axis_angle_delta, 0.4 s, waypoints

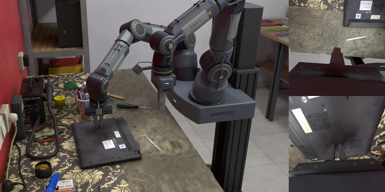R 532 106 36, 0 -26 -97, 100 0 0, 10. L 340 384 233, 0 1 -100, 0 -100 -1, 0. Base. Camera 653 1405 747, -22 -89 -41, -97 24 1

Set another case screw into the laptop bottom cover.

right position: 0.0 -0.1 0.1; gripper: 1.0
left position: 0.0 0.0 0.0; rotation: 0.99 0.06 -0.12 0.1
base: 0.0 0.0 0.0
